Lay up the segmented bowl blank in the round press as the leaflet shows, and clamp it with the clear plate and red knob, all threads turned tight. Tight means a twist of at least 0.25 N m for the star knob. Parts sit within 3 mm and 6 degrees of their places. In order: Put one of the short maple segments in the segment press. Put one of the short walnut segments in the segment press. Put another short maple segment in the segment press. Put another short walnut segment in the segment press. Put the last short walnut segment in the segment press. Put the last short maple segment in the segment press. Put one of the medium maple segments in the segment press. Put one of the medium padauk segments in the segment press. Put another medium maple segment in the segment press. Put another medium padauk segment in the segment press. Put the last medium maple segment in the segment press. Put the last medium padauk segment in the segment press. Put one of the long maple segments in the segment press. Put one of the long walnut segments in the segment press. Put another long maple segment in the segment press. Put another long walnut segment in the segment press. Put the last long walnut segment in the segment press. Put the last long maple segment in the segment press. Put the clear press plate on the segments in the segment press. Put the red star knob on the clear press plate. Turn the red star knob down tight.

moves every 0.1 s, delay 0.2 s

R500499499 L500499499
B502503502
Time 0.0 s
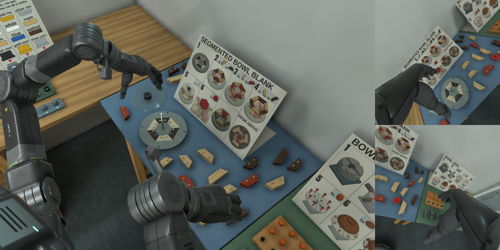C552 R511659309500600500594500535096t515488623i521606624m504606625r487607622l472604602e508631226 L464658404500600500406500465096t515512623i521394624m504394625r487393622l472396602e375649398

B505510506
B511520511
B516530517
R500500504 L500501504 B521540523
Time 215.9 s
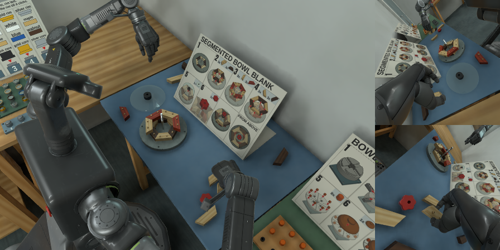C552 R529717357522597511455500589010t515528624i515563625m506544566r490541558l479540553e515676256 L458693488499600500441499581022t515479624i515428625m506456574r490460566l479461560e381670481

R470487534500497500500m500501498r499501499l500501499
R471487533500497500500
R472488532500497500500e518488536
R471490532500497500500
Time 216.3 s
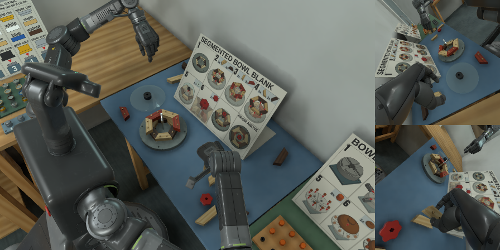C552 R518711371522597511451501587011t515528624i515563625m506544563r490542556l478541551e523673267 L458693489499600500441499581022t515479624i515428625m506456574r490460566l479461560e381669481

R470491532501497500500
R470495533501497500500
R471497533501497500500
R470500533500497500500e509490547
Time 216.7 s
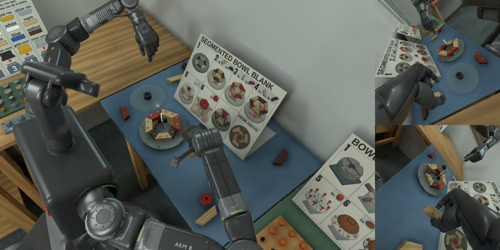C552 R507708383521597512448501585011t515528624i515563625m506545563r490542556l478542551e530669284 L457693489499600500441499581022t515479624i515428625m506456574r490460566l479461560e381669481

R471502532
R471504530500498499500
R473505526
R477510521501498500500
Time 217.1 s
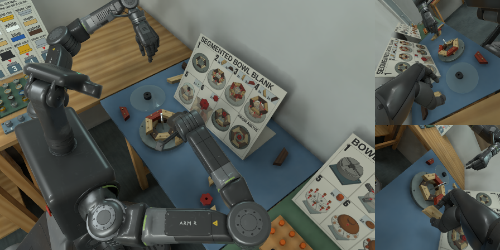C552 R493708399521597512445501583011t515528624i515563625m506545563r490542556l478542551e534665303 L458693489499600500441499581022t515479624i515428625m506456574r490460566l479461560e381670481

R484513515
R490514509
R495512504
R498508501
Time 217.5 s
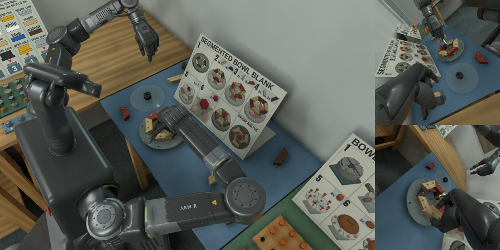C552 R484713408521597513443501582011t515528624i515563625m506545563r490542556l478542551e534666318 L457693489499600500441499581022t515479624i515428625m506456574r490460566l479461560e381670481

R499504500
R499501499
hold
hold
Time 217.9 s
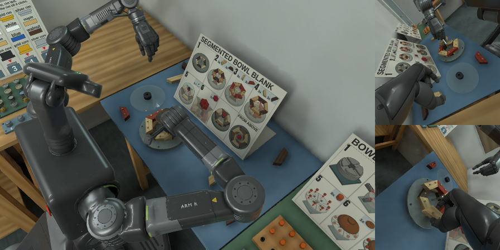C552 R483716409521597513443501582011t515528624i515563625m506545563r490542556l478542551e534668320 L457693489499600500441499581022t515479624i515428625m506456574r490460566l479461560e381670481

hold
hold
R500499498
hold
R500499498
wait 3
R499500500
R499501501e499498502
R498502501
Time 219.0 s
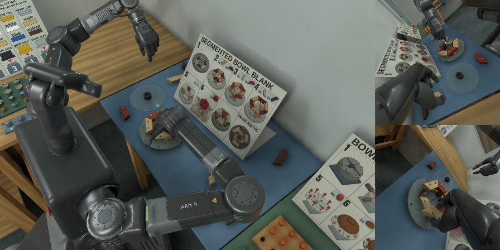C552 R484716409521597513443501582011t515528624i515563625m506545563r490542556l478542551e534668320 L457693489499600500441499581022t515479624i515428625m506456574r490460566l479461560e381670481

R498501501501499500500
R498502501
R499501502
R499501501
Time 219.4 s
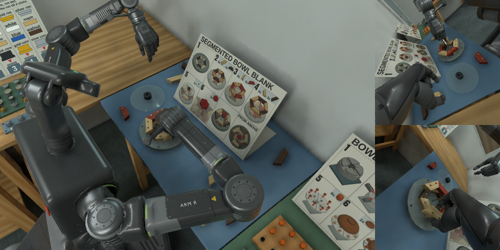C552 R483717410521597514442501581011t515528624i515563625m506545563r490542556l478542551e534668321 L457693489499600500441499581022t515479624i515428625m506456574r490460566l479461560e381669481

R499501499
R499501498
R500502498
R500502499
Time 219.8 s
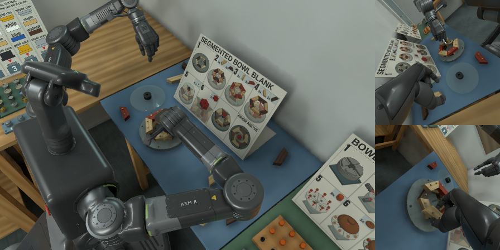C552 R482718410521597514442501581011t515528624i515563625m506545563r490542556l478542551e534668322 L457693489499600500441499581022t515479624i515428625m506456574r490460566l479461560e381669481

R500502499
R499502499
R499502499
R499502499
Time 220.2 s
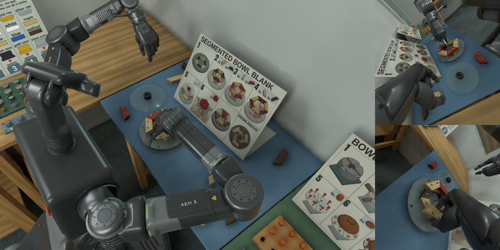C552 R482719410521597514442500581011t515528624i515563625m506545563r490542556l478542551e534669322 L457693489499600500441499581022t515479624i515428625m506456574r490460566l479461560e381669481

R500501499
R500501499
hold
hold
R500499499
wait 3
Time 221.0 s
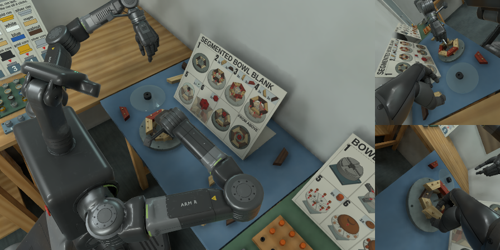C552 R482720410521597514442500581011t515528624i515563625m506545563r490542556l478542551e534670322 L457693489499600500441499581022t515479624i515428625m506456574r490460566l479461560e381669481

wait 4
Rt501512497i502490497r500501500
Rt500503499i500497499r500501500
Rt500499500i500501500r500499500
Rt500499500i500501500r500499500
Rt500498500i500502500
Rt500498500i500502500
Rt500495500i500506500m500499502r500500502l500499501
Rt500497500m500499506r500500504l501498503
Rm500498507r500499503l501498505
Rm500499507r500499506
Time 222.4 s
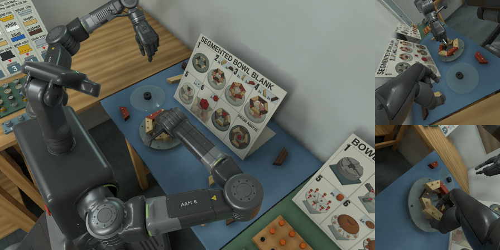C552 R482720411521597514442500581017t515523624i515568625m506544563r490542557l478541551e534670322 L457693489499600500441499581022t515479624i515428625m506456574r490460566l479461560e381669481

Rm500500505
Rm500500502r500500504l500500502
Rm500501502r500500502
Rr500500502l500500502
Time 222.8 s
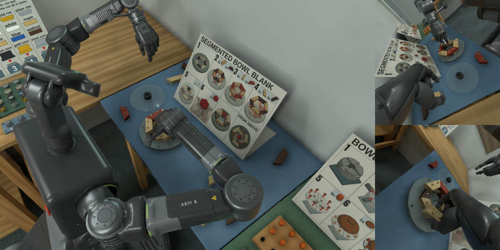C552 R482720411521597514442500581020t515522624i515571625m506543571r490540562l479539556e534670322 L457693489499600500441499581022t515479624i515428625m506456574r490460566l479461560e381669481

Rm500501502l500500502
R500498498i500501500
R500494499 L499499496500503500500
R501488499 L497500494500506501500
R501481497 L496502491499509501500
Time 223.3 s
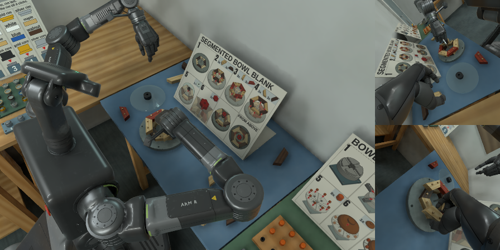C552 R482720410521597514442500581021t515521624i515572625m506544574r490540566l479539559e534670322 L457693489499600500442499581022t515479624i515428625m506456574r490460566l479461560e381669481

R502475494 L495503489499511502500
R506469489 L494503486499513502500
R511467484500499501500 L493503484500515502500
R519473478499499502500 L492504483500517503500
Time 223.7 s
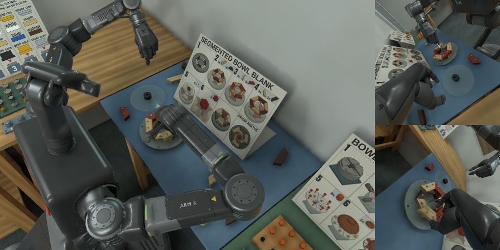C552 R483711409521597514442500581021t515522624i515573625m506544574r490540566l479539559e534666321 L456694485497600499453499589022t515479624i515428625m506456574r490460566l479461560e382669481

R526483473497499503500 L493504483499517503500
R530491471497499504500e500504462 L493504484499517503500
R531496472497499505500 L493504484500517503500e507500500
R530499472496499505500 L492504484500517503500
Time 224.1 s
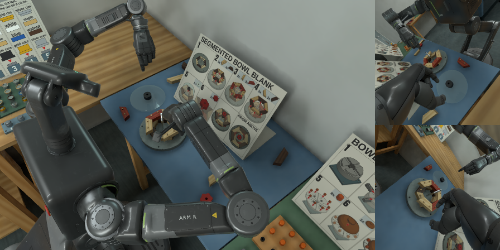C552 R492702400517598512441500581021t515522624i515573625m506544574r490540566l479539559e534664309 L453696479494600499476499597022t515479624i515428625m506456574r490460566l479461560e384670481

R529499472496499504500 L492503483500516503500
R529501471496499504500 L491506483500517503500
R530500472497499505500 L492505484500517503500e506500500
R530500471497499505500 L492506485500517503500e505494500
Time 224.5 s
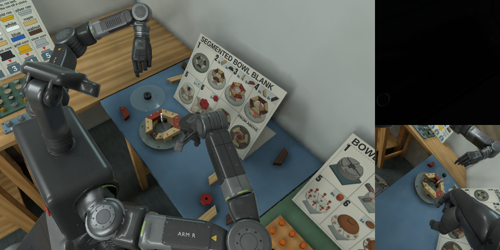C552 R505702389511599508440500580021t515522624i515573625m506544574r490540566l479539559e533667294 L449698472490599502500498600022t515479624i515428625m506456574r490460566l479461560e387671481

R528499472496499504500 L492505485501516503500e504490499
R525499475497500503500 L492504484501516503500e504489499
R521499478497500503500 L492504483501517502500e505486498
R517501481 L492507484501517503500e506490499
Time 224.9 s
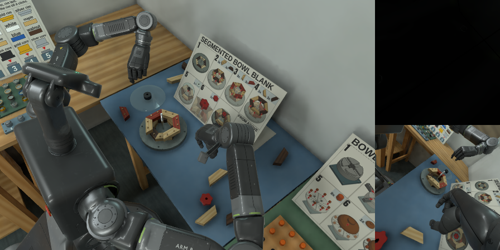C552 R517702377504600504438500579021t515522624i515573625m506544574r490540566l479539559e531670284 L446701466486599506525498597022t515479624i515428625m506456574r490460566l479461560e388669481

R514497486498499502500e498499494 L492504484501517502500e505488498
R510500490 L491506485501516503500e506491498
R507496495e499497499 L491501485501517502500
L490505483501517502500e508493498
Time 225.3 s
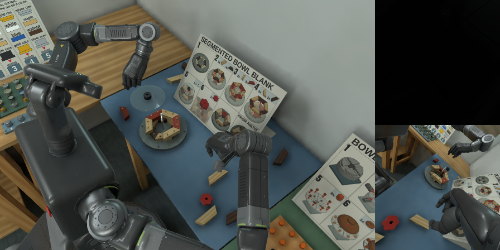C552 R524702370500600501438499578021t515522624i515573625m506544574r490540566l479539559e529672279 L443704460485598511548498588022t515479624i515428625m506456574r490460566l479461560e390665480

R500502498e501505501 L491507483501517502500
L493502484502517501500e509489497
L492505484502516502500
R499498500500500500500 L492503485502516502500e509488497
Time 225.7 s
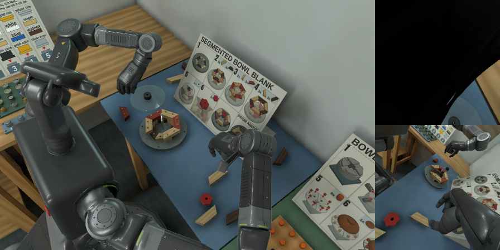C552 R525702369500600501438500578021t515522624i515573625m506544574r490540566l479539559e529670278 L440706453485598516568498573022t515479624i515428625m506456574r490460566l479461560e393661480

L491506484502517502500e510486497
L491506485502516501500e510484494
L492508486502514501500e510487495
L493517489501511501500e510492496
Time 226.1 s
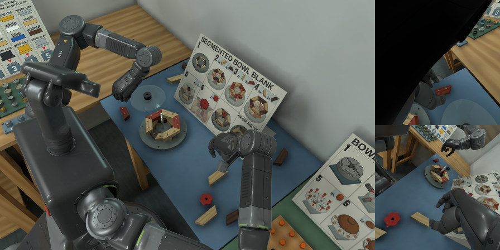C552 R525702369500600500438500578021t515522624i515573625m506544574r490540566l479539559e529671279 L437708447488596523584498554022t515479624i515428625m506456574r490460566l479461560e397657478

L495523493501507500500e509496497
L497523497500503500500
L498517499
L498512500e502503500
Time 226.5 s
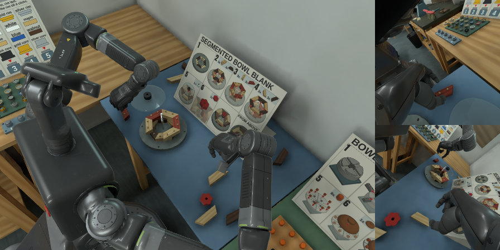C552 R525702369500600500438500578021t515522624i515573625m506544574r490540566l479539559e529671279 L435716443490596527591498542022t515479624i515428625m506456574r490460566l479461560e401653477

L498507500500500500500
hold
hold
hold
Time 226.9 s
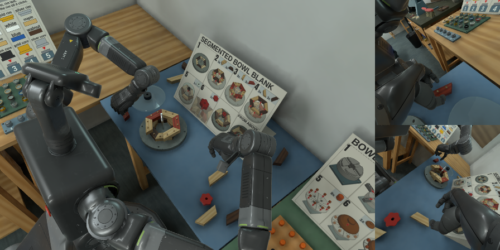C552 R525702369500600500438500578021t515522624i515573625m506544574r490540566l479539559e529671279 L434721443490596527591498542022t515479624i515428625m506456574r490460566l479461560e402655477

hold
hold
R499499500 L499500500
R499499501
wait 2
L499500500
L498502501
L498506501500501499500
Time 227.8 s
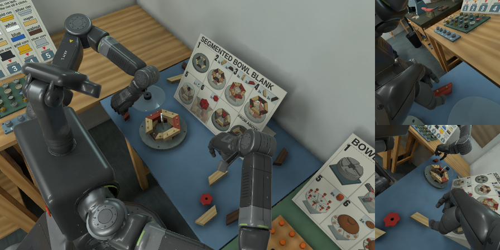C552 R525702369500600500438500578021t515522624i515573625m506544574r490540566l479539559e529671279 L434721443490596527591498542022t515479624i515428625m506456574r490460566l479461560e402655477

L498510500
L498512500
L499511500
L499510500
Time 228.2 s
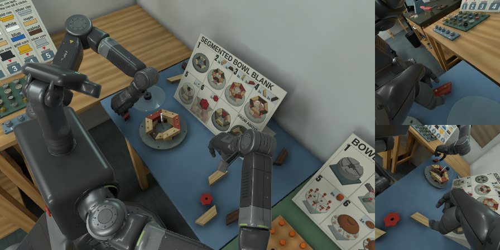C552 R525702369500600500438500578021t515522624i515573625m506544574r490540566l479539559e529671279 L434724443491596527591497541022t515479624i515428625m506456574r490460566l479461560e402656477

L499507500
L499504500
hold
hold
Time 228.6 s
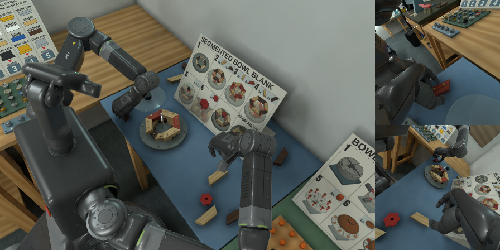C552 R525702369500600500438500578021t515522624i515573625m506544574r490540566l479539559e529671279 L434728444491596527591497541022t515479624i515428625m506456574r490460566l479461560e403659478

hold
Lt500496500i500504500
hold
Lt500496500i500505500
Lt500497500i500505500
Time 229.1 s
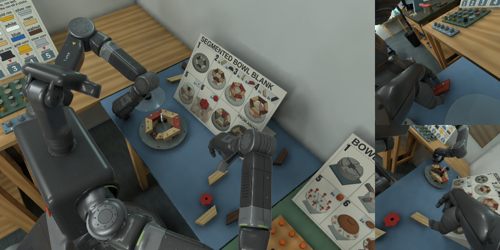C552 R525702369500600500438500578021t515522624i515573625m506544574r490540566l479539559e529671279 L434729444491596527591497541019t515477624i515430625m506456574r490460566l479461560e403659478

Lt500497500i500505500
Lt500497500i500505500
Lt500501500i500501500
Lt500495499i501506498m500500499r500500499l500500499
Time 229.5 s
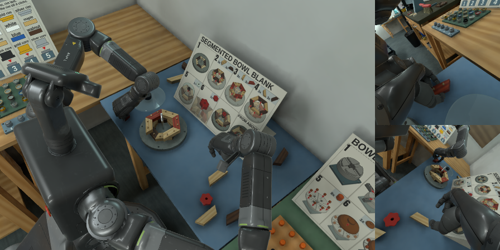C552 R525702369500600500438500578021t515522624i515573625m506544574r490540566l479539559e529671279 L434729444491596527591497541013t515473624i515435626m507456574r490460566l479461560e403659478

Lt501489497i502512496m500500497r500500497l501500497
Lt501484496i502514495
Lm500500497r500500497l501499497
Lm500500497r500500497l501500497
Lm500500497l500500498
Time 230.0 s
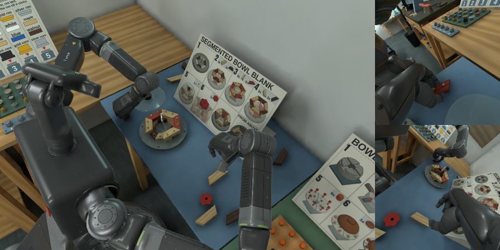C552 R525702369500600500438500578021t515522624i515573625m506544574r490540566l479539559e529671279 L434729444491596527591497541011t515473624i516437625m507456572r490460564l479461557e403659478

Lm500500497r500500497l500500498
Li502513496m500500497l500500498
L499496500m500500497r500499497l500499498
L500490500
